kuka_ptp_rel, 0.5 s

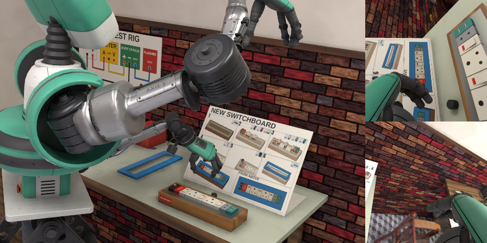R joints 122 37 -70 86 -97 105 -133, 475 -148 607, 0 0 -100, 100 0 0, 96, tips 15 -12 123, 21 106 124, 4 106 125, -13 107 122, -28 104 102. L joints 11 13 -8 108 12 -72 -31, 519 212 105, 22 32 -92, -82 58 1, 45, tips 15 -16 125, 24 -76 125, 6 -76 125, -10 -40 66, -22 -39 60. Torso joints 355. Base. Camera -129 -1068 744, 38 87 -31, 92 -38 6

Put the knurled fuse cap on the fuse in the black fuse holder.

R: PTP_REL {A1 0.05, A2 0.09, A3 0.05, A4 0.08, A5 0.05, A6 0.05, A7 0.00}
L: PTP_REL {A1 9.72, A2 0.30, A3 1.72, A4 -19.50, A5 14.41, A6 2.24, A7 7.25}
L: GRIP(41.2)
L: SET_thumb({thumb_x 0.0, thumb_y -1.7, thumb_z -0.5})
L: SET_index({index_x 0.0, index_y -1.2, index_z 0.1})
L: SET_middle({middle_x 1.0, middle_y 0.5, middle_z -0.5})
L: SET_ring({ring_x -1.0, ring_y -0.1, ring_z 0.1})
